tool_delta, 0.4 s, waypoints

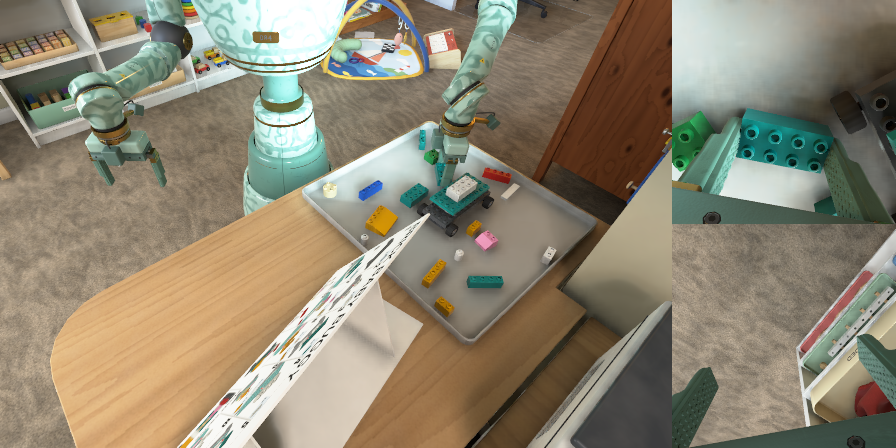R -451 620 694, 0 100 0, 100 0 -2, 110. L 268 636 749, 0 100 0, -5 0 -100, 62. Base. Camera 1440, 1 74 67, 100 -1 0

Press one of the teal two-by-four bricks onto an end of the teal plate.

R500500500 L501500492500500500489 B500500500
